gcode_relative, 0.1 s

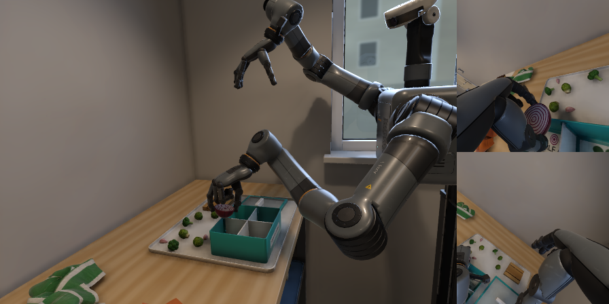R 504 51 477, 0 0 -100, 100 0 0, 96, tips 17 -13 122, 29 106 123, 6 107 125, -18 107 121. L 566 231 119, 12 10 -99, -76 -63 -15, 35, tips 16 -10 123, 26 -77 125, 6 -45 64, -13 -42 57. Base. Camera 271 928 427, 35 -92 -19, -94 -35 -6

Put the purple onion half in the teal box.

T2 G91 G1 X-4.5 Y3.4 Z-0.2 A0.0 B-0.5 C3.2 S19.7
